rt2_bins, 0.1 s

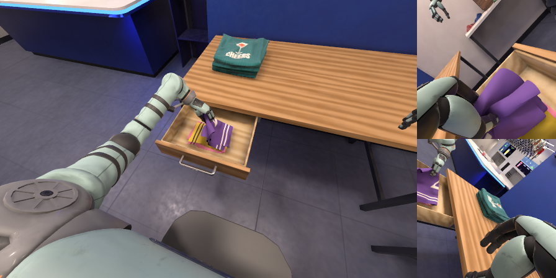R 484 -342 1040, 17 17 -97, 67 71 24, 38, tips 13 14 105, 18 65 105, 3 65 105. L 535 203 840, 0 -19 -98, 0 98 -19, 0, tips 16 -38 102, 13 -50 105, 4 -47 105. Base. Head 20 48. Camera 142 26 1336, 51 23 -83, 34 -94 -5

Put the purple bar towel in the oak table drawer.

0 128 128 128 128 128 128 135 128 128 128 128 128 128 128 128 128 128 132 125 127 128 128 253 128 128 128 128 128 128 128 128 128 128 128 128 128 128
